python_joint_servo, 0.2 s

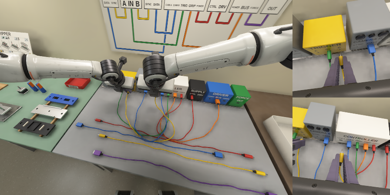R joints 105 15 -110 103 -110 77 -76, 525 -49 110, 49 -11 -86, -20 -98 0, 11. L joints 96 28 -113 92 -113 52 -117, 609 106 50, 49 -11 -87, -21 -98 1, 12. Torso joints 332. Base. Head 0 48. Camera 149 0 499, 67 0 -74, 0 -100 0
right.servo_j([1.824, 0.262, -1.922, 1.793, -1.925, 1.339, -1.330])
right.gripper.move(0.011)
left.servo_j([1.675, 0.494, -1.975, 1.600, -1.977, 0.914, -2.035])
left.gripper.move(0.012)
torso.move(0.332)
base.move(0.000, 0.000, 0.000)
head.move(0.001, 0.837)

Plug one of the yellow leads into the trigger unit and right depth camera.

right.servo_j([1.825, 0.262, -1.922, 1.793, -1.925, 1.340, -1.329])
right.gripper.move(0.000)
left.servo_j([1.674, 0.492, -1.975, 1.595, -1.974, 0.914, -2.038])
left.gripper.move(0.000)
head.move(0.002, 0.837)
